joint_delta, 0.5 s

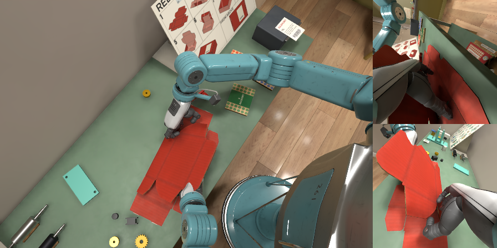R joints 63 24 -44 86 72 -90 -11, 515 -98 39, -33 -5 -94, 46 87 -20, 29, tips 16 16 107, 16 77 106, 6 44 74. L joints 52 37 -64 123 34 -56 -26, 474 39 11, 60 -1 -80, 0 100 -1, 72, tips 14 12 123, 15 -105 124, 6 -44 74. Torso joints 222. Base. Camera 417 109 770, 13 -29 -95, -91 -42 0

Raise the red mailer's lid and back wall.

R428624609590531567510501t500500500i499502502m500499500 L506499496491514492495476t508484504i506515504m500500500 T499
